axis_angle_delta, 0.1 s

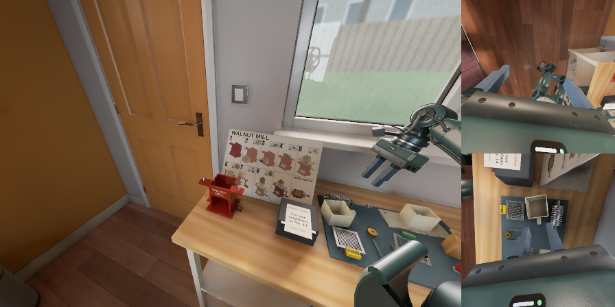R 318 -596 195, 13 30 -94, 92 -40 0, 33. L 268 469 426, 0 0 -100, 50 -87 0, 110. Base. Head -21 29. Camera 114 -33 500, 82 -32 -48, -36 -93 0

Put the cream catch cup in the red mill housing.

right position: -0.1 0.4 -3.5; rotation: 0.00 0.00 -1.00 1.8
left position: 0.0 0.0 0.0
